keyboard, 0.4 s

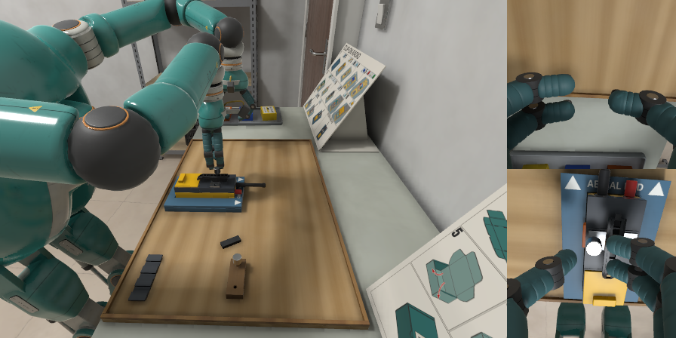R -94 325 561, 0 100 0, 8 0 -100, 24, tips 0 -21 146, 12 20 146, -12 20 147. L -63 314 777, 0 100 0, -100 0 3, 25, tips 0 21 129, 12 -20 131, -12 -20 130. Base. Camera 430, -1 54 84, 100 2 0

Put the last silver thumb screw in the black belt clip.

R> r10
